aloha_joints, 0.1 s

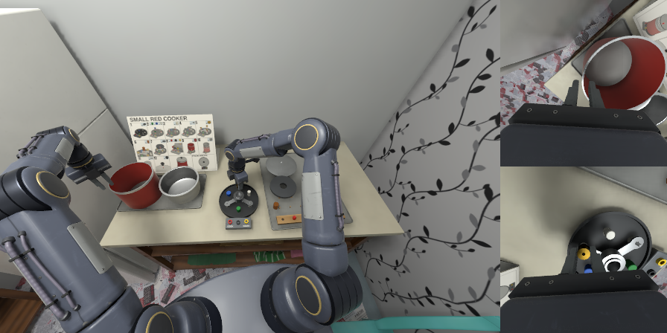R joints -4 51 16 85 -39 57 117, 526 -86 853, 0 0 -100, -97 -24 0, 24. L joints 10 45 -19 51 -6 79 12, 578 438 965, -1 0 -100, 55 -83 0, 18. Torso joints 491. Base. Head -14 47. Camera 51 -19 1504, 66 -17 -74, -25 -97 0
[0.178, 0.778, -0.324, 0.887, -0.100, 1.371, 0.204, 0.17, -0.074, 0.897, 0.281, 1.486, -0.683, 0.997, 2.038, 0.21, 0.491, 0.000, 0.000, 0.000, -0.251, 0.825]

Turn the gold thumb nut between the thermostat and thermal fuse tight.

[0.178, 0.778, -0.324, 0.887, -0.100, 1.370, 0.204, 0.17, -0.090, 0.895, 0.259, 1.484, -0.663, 0.992, 2.117, 0.16, 0.491, 0.000, 0.000, 0.000, -0.251, 0.825]
